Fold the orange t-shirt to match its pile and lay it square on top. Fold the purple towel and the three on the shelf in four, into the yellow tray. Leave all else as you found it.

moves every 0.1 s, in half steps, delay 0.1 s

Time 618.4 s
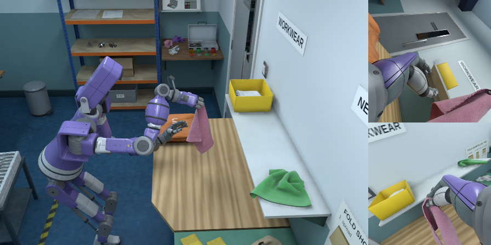C534 R523715621560556557574488434000t512544625i522552626m504554628r487547621e453745562 L499778654578448465464510407050t515486625i521420625m504421625r487420621e383818657

hold
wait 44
L506502498500496498500t500497500i500501500r500502500
L512504495500494498500t500490499i500505500m500502500e520498501
L518506491498492496500t500497500i500501500m500501500r500502500e528496501
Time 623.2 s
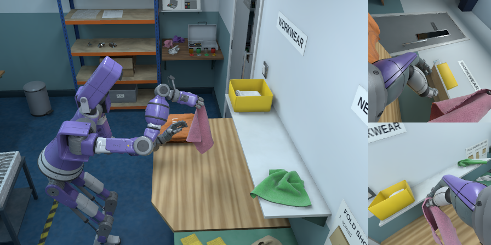C534 R523715621560556557574488434000t512544625i522552626m504554628r487547621e453745562 L499778654578448465465510407050t515485625i521421625m504421625r487420621e383818657

L523506489498490496500t500491499i500505500m500504500e534494499
L527506485498490494500t500504500i500499500m500501500e542490498
L531506483500488494500i500499500e548486498
L531506481500486494500i500498500e554482496
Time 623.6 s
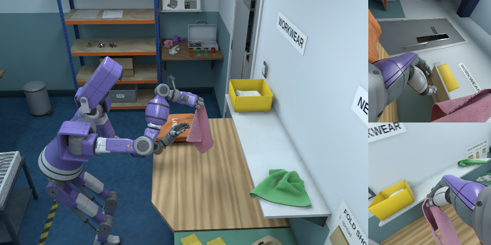C534 R523715621560556557574488434000t512544625i522552626m504554628r487547621e453745562 L504779652578445471472510405038t515478624i521425625m504424625r487422621e390816657

L533504477498484494500e558478493
L535504474498484492500e565474487
L537502474498484492500e567470483
R500500500 L537502474498486494500e567464479
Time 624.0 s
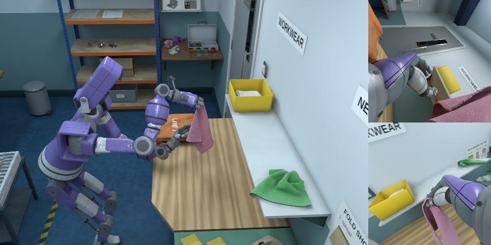C534 R523715621560556557574488434000t512544625i522552626m504554628r487547621e453745562 L511780647578440480483511402045t515483624i521423625m504423625r487422621e402812655

L535500472500486494500e567458475
L533498471500490496500e559458477
L531498473e551460482
L527496475500498500500e543464486
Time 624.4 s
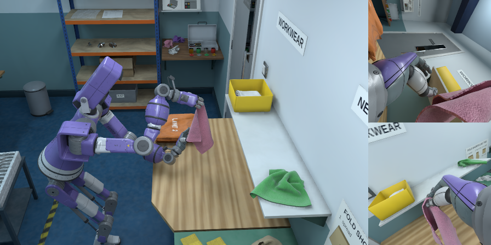C534 R523715621560556557574488434000t512544625i522552626m504554628r487547621e453745562 L518780642576437488493511401045t515483624i521423625m504423625r487422621e416804651

L523494479e537466486
L521494481e531472485
L519494485e525474485
L510498490e512488491
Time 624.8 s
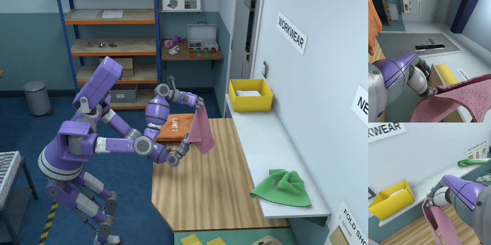C534 R523715621560556557574488434000t512544625i522552626m504554628r487547621e453745562 L523779637576436488494511401045t515483624i521423625m504423625r487422621e424796647

hold
hold
hold
hold
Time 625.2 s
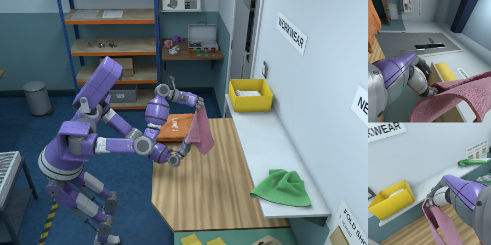C534 R523715621560556557574488434000t512544625i522552626m504554628r487547621e453745562 L524779636576437488494511401045t515483624i521423625m504423625r487422621e425794646

hold
hold
hold
hold
